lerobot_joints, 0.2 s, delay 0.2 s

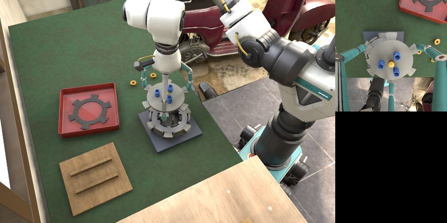R joints 20 122 11 118 -56 87 -11, 428 -325 130, -1 -1 -100, -76 -65 1, 150, tips 0 -81 200, 71 41 200, -70 41 200. Torso joints 135. Camera 817 47 787, -43 -40 -81, -70 72 2
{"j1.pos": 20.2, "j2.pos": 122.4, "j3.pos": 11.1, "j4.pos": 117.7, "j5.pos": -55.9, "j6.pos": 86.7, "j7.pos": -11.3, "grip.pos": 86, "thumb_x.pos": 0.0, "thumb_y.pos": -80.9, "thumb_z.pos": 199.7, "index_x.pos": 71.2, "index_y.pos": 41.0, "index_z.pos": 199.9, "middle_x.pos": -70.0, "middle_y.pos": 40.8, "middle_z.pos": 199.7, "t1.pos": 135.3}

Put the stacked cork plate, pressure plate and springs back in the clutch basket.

{"j1.pos": 14.7, "j2.pos": 125.1, "j3.pos": 13.9, "j4.pos": 119.5, "j5.pos": -55.2, "j6.pos": 80.6, "j7.pos": -8.3, "grip.pos": 77, "thumb_x.pos": 0.0, "thumb_y.pos": -61.0, "thumb_z.pos": 202.5, "index_x.pos": 43.8, "index_y.pos": 25.4, "index_z.pos": 202.9, "middle_x.pos": -42.1, "middle_y.pos": 24.6, "middle_z.pos": 202.7, "t1.pos": 135.2}
